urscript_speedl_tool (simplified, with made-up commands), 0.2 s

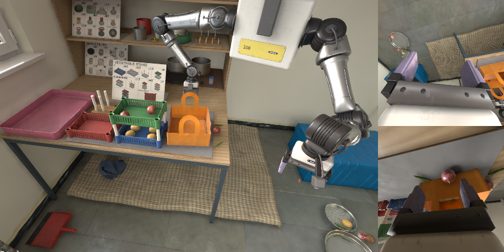R 34 673 1146, -4 97 -26, 99 0 -14, 76. L 363 473 357, 0 100 0, -85 0 52, 94. Base. Camera 813, 2 63 77, 100 -4 0

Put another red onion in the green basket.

right: speedl(in_tool([0.015, 0.036, 0.049, 0.01, -0.90, 0.00]), a=5)
right: rq_move(48)
left: speedl(in_tool([0.000, 0.000, 0.000, 0.00, 0.00, 0.00]), a=5)
left: rq_move(0)
set_base([0.000, 0.000, 0.00])
